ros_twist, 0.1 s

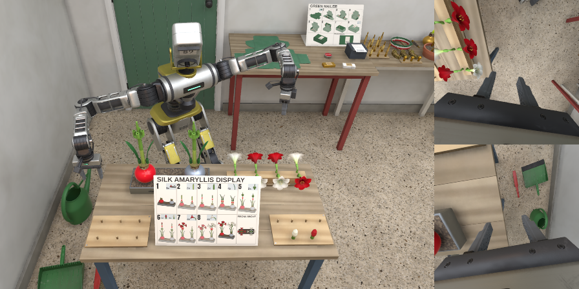R 191 -585 90, 0 0 -100, -45 -89 0, 64. L 436 316 272, 6 5 -100, -63 77 0, 45. Base. Camera 1331 -706 1254, -60 42 -68, 55 83 3

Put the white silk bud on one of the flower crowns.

right_twist: {linear: {x: 0.000, y: 0.000, z: 0.000}, angular: {x: 0.00, y: 0.00, z: 0.00}}
right_gripper: {position: 0.064}
left_twist: {linear: {x: 0.000, y: 0.000, z: 0.000}, angular: {x: 0.00, y: 0.00, z: 0.00}}
left_gripper: {position: 0.045}
cmd_vel: {linear: {x: 0.077, y: -0.003}, angular: {z: -0.29}}
